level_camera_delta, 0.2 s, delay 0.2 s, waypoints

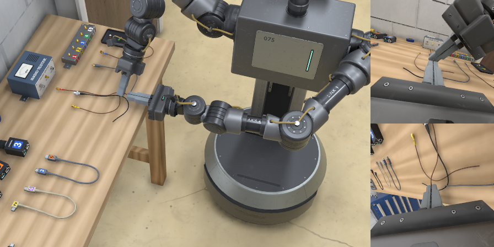R -197 1302 1104, -32 83 -45, 25 54 81, 1. L -166 1311 1091, -96 1 27, 27 1 96, 1. Camera 1358, 0 80 60, 100 0 0

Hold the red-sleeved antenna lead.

R500500500499500500499 L500500500501500500512
